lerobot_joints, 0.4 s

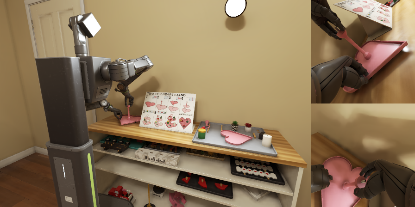R joints 101 12 -126 97 67 -63 112, 521 -23 146, -15 4 -99, 94 -29 -15, 34, tips 13 16 105, 20 62 105, 5 62 105, -8 34 47, -19 34 44. L joints 16 24 -34 94 47 -49 -28, 503 64 24, 15 -13 -98, -58 79 -20, 0, tips 11 -35 104, 21 -44 105, 5 -44 104, -9 -36 47, -18 -35 43. Torso joints 771. Base. Camera -690 -647 463, 93 29 -22, 29 -96 -2
{"right_j1.pos": 101.5, "right_j2.pos": 11.6, "right_j3.pos": -125.6, "right_j4.pos": 96.6, "right_j5.pos": 67.3, "right_j6.pos": -63.4, "right_j7.pos": 112.2, "right_grip.pos": 42, "right_thumb_x.pos": 13.1, "right_thumb_y.pos": 15.7, "right_thumb_z.pos": 104.8, "right_index_x.pos": 20.0, "right_index_y.pos": 62.1, "right_index_z.pos": 105.0, "right_middle_x.pos": 4.8, "right_middle_y.pos": 61.8, "right_middle_z.pos": 105.0, "right_ring_x.pos": -8.4, "right_ring_y.pos": 34.4, "right_ring_z.pos": 47.3, "right_little_x.pos": -18.5, "right_little_y.pos": 33.9, "right_little_z.pos": 43.9, "left_j1.pos": 16.4, "left_j2.pos": 23.6, "left_j3.pos": -34.1, "left_j4.pos": 93.9, "left_j5.pos": 46.7, "left_j6.pos": -49.0, "left_j7.pos": -27.9, "left_grip.pos": 0, "left_thumb_x.pos": 11.1, "left_thumb_y.pos": -34.8, "left_thumb_z.pos": 103.7, "left_index_x.pos": 21.0, "left_index_y.pos": -43.6, "left_index_z.pos": 105.1, "left_middle_x.pos": 4.8, "left_middle_y.pos": -43.8, "left_middle_z.pos": 103.9, "left_ring_x.pos": -8.8, "left_ring_y.pos": -36.3, "left_ring_z.pos": 47.2, "left_little_x.pos": -18.4, "left_little_y.pos": -35.2, "left_little_z.pos": 42.7, "t1.pos": 771.0, "forward.pos": 0.0, "left.pos": 0.0, "turn_left.pos": 0.0}

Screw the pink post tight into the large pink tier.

{"right_j1.pos": 101.8, "right_j2.pos": 21.3, "right_j3.pos": -127.2, "right_j4.pos": 96.7, "right_j5.pos": 75.9, "right_j6.pos": -32.2, "right_j7.pos": 42.9, "right_grip.pos": 43, "right_thumb_x.pos": 13.2, "right_thumb_y.pos": 15.3, "right_thumb_z.pos": 104.8, "right_index_x.pos": 20.0, "right_index_y.pos": 62.6, "right_index_z.pos": 105.0, "right_middle_x.pos": 4.8, "right_middle_y.pos": 62.8, "right_middle_z.pos": 105.0, "right_ring_x.pos": -8.3, "right_ring_y.pos": 33.3, "right_ring_z.pos": 53.8, "right_little_x.pos": -17.6, "right_little_y.pos": 32.9, "right_little_z.pos": 46.9, "left_j1.pos": 16.4, "left_j2.pos": 23.5, "left_j3.pos": -34.2, "left_j4.pos": 93.6, "left_j5.pos": 46.5, "left_j6.pos": -48.9, "left_j7.pos": -28.0, "left_grip.pos": 0, "left_thumb_x.pos": 14.4, "left_thumb_y.pos": -69.3, "left_thumb_z.pos": 81.5, "left_index_x.pos": 17.5, "left_index_y.pos": -34.9, "left_index_z.pos": 100.6, "left_middle_x.pos": 2.6, "left_middle_y.pos": -22.1, "left_middle_z.pos": 85.9, "left_ring_x.pos": -8.9, "left_ring_y.pos": -36.5, "left_ring_z.pos": 47.1, "left_little_x.pos": -18.0, "left_little_y.pos": -34.8, "left_little_z.pos": 43.2, "t1.pos": 770.9, "forward.pos": 0.0, "left.pos": 0.0, "turn_left.pos": 0.0}
